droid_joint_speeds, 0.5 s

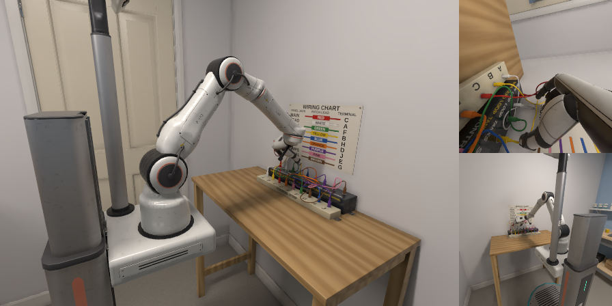R joints -4 31 96 -78 -50 23, 787 210 158, 72 15 -68, -7 99 15, 70, tips 22 4 177, 21 129 178, 9 62 106, -14 57 94, -30 56 85. Torso joints 556. Base. Camera -81 -642 472, 48 84 -24, 87 -49 1

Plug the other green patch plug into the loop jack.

[-0.20, -0.22, 0.47, 0.99, 0.51, -1.34, 0.69, 0.001, 0.028, -0.010, 0.000, -0.036, -0.021, 0.000, 0.000, 0.000, 0.000, 0.000, 0.000, 0.000, 0.000, 0.000, 0.000, 0.000, 0.000, 0.000]
